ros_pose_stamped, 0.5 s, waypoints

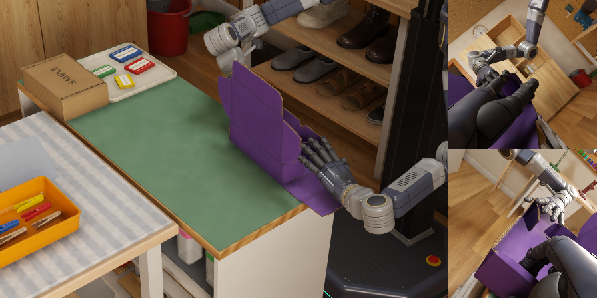R 495 -47 878, -1 9 -100, -13 99 9, 17, tips 17 25 124, 22 57 122, 6 58 121, -11 47 63, -21 41 53. L 470 187 824, -6 -64 -76, 16 75 -64, 50, tips 69 -88 86, 34 -149 88, 5 -157 97, -23 -148 93, -49 -124 82. Base. Camera 1479 1178 1954, -47 -65 -59, -82 57 1
right_pose: {position: {x: 0.4949, y: -0.0470, z: 0.8783}, orientation: {x: 0.065, y: -0.997, z: -0.044, w: 0.004}}
right_gripper: {position: 0.0173}
right_thumb: {thumb_x: 0.0167, thumb_y: 0.0252, thumb_z: 0.1241}
right_index: {index_x: 0.0223, index_y: 0.0574, index_z: 0.1222}
right_middle: {middle_x: 0.0057, middle_y: 0.0576, middle_z: 0.1210}
right_ring: {ring_x: -0.0111, ring_y: 0.0472, ring_z: 0.0627}
right_little: {little_x: -0.0215, little_y: 0.0406, little_z: 0.0532}
left_pose: {position: {x: 0.4702, y: 0.1875, z: 0.8237}, orientation: {x: -0.087, y: -0.935, z: 0.344, w: 0.001}}
left_gripper: {position: 0.0502}
left_thumb: {thumb_x: 0.0689, thumb_y: -0.0879, thumb_z: 0.0864}
left_index: {index_x: 0.0344, index_y: -0.1494, index_z: 0.0880}
left_middle: {middle_x: 0.0055, middle_y: -0.1568, middle_z: 0.0973}
left_ring: {ring_x: -0.0231, ring_y: -0.1480, ring_z: 0.0933}
left_little: {little_x: -0.0490, little_y: -0.1241, little_z: 0.0818}
base: {forward: 0.0000, left: 0.0000, turn_left: 0.000}

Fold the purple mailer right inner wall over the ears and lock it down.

right_pose: {position: {x: 0.4966, y: -0.0489, z: 0.8809}, orientation: {x: 0.060, y: -0.994, z: -0.089, w: 0.007}}
right_gripper: {position: 0.0049}
right_thumb: {thumb_x: 0.0148, thumb_y: 0.0342, thumb_z: 0.1224}
right_index: {index_x: 0.0233, index_y: 0.0614, index_z: 0.1251}
right_middle: {middle_x: 0.0067, middle_y: 0.0606, middle_z: 0.1250}
right_ring: {ring_x: -0.0101, ring_y: 0.0399, ring_z: 0.0652}
right_little: {little_x: -0.0215, little_y: 0.0386, little_z: 0.0591}
left_pose: {position: {x: 0.4698, y: 0.1873, z: 0.8223}, orientation: {x: -0.089, y: -0.935, z: 0.342, w: 0.000}}
left_gripper: {position: 0.0496}
left_thumb: {thumb_x: 0.0689, thumb_y: -0.0878, thumb_z: 0.0860}
left_index: {index_x: 0.0365, index_y: -0.1496, index_z: 0.0859}
left_middle: {middle_x: 0.0054, middle_y: -0.1568, middle_z: 0.0976}
left_ring: {ring_x: -0.0228, ring_y: -0.1475, ring_z: 0.0941}
left_little: {little_x: -0.0498, little_y: -0.1242, little_z: 0.0809}
base: {forward: 0.0000, left: -0.0001, turn_left: 0.000}
